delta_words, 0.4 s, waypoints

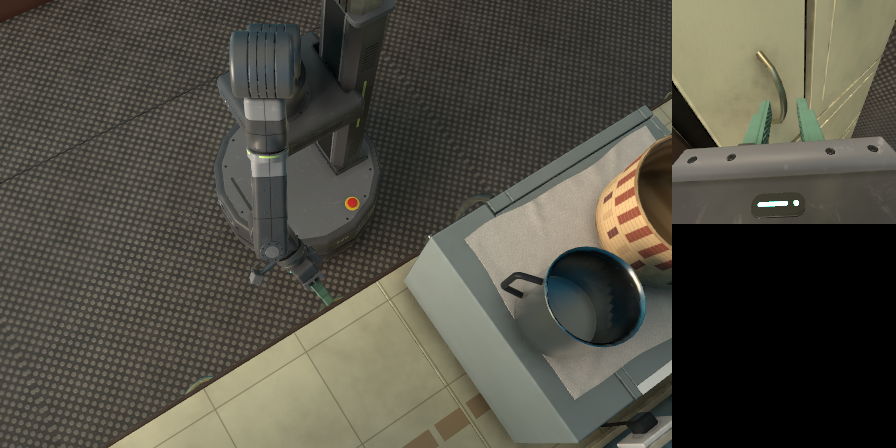R 45 1308 313, 54 70 -47, -38 70 60, 29. Camera 1385, 5 94 35, 100 -5 0

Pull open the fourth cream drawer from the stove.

R right 14 down 16 near 13 tipaway 0
